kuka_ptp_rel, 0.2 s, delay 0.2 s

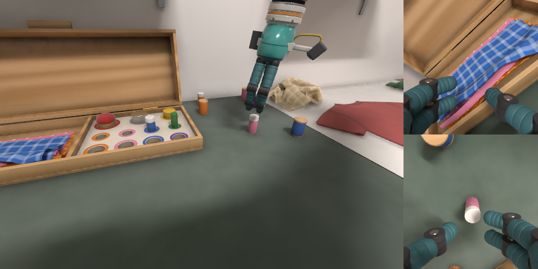R joints 69 82 -49 113 85 -79 -81, 476 -303 77, 10 8 -99, -62 78 0, 27, tips 0 -23 146, 12 22 147, -12 22 147. L joints 15 3 8 139 11 -69 39, 485 243 84, 88 -10 -47, -41 -66 -63, 29, tips 0 24 145, 12 -23 147, -12 -23 147. Torso joints 415. Base. Head -24 30. Camera 183 -37 209, 79 -35 -50, -41 -91 0

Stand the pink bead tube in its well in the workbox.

R: PTP_REL {A1 -0.78, A2 -0.48, A3 -0.40, A4 -0.33, A5 -0.93, A6 0.81, A7 -0.09}
R: GRIP(28.0)
L: GRIP(29.8)
